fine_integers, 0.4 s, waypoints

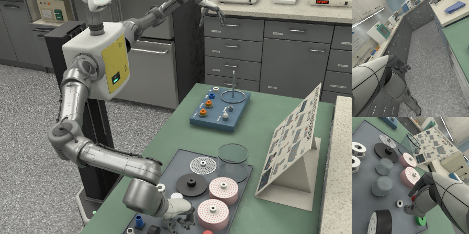R 632 -658 64, 12 -9 -99, 62 78 1, 15, tips 15 29 135, 16 73 135, 7 47 80, -11 43 71. L 443 538 275, -1 0 -100, -93 -36 1, 104, tips 9 10 133, 25 -112 135, 7 -113 135, -11 -113 131. Base. Camera 888 -1304 954, -29 77 -56, 95 31 -7
63203,-65770,6353,9845,28311,-663,1476,1496,2892,13456,1648,7278,13537,654,4698,7986,-1079,4343,7124,44348,53833,27519,25859,-17726,-33,10370,877,991,13309,2491,-11246,13485,652,-11256,13531,-1135,-11325,13129,0,0,0

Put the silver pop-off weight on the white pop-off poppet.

63053,-65778,5572,9842,28309,-658,1507,1475,2905,13455,1654,7233,13581,656,4708,8066,-1078,4343,7133,44334,53844,27519,25855,-17723,-24,10370,877,990,13309,2491,-11246,13485,653,-11256,13531,-1135,-11324,13128,1,3,0
